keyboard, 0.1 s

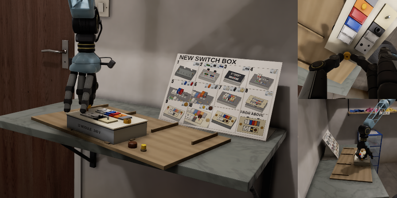R -207 273 1241, 2 100 2, -24 2 -97, 18, tips 0 -22 175, 30 103 173, 0 19 178, -30 95 176. Camera 374, 1 20 98, 100 -4 0

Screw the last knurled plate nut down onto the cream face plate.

> f3 x15
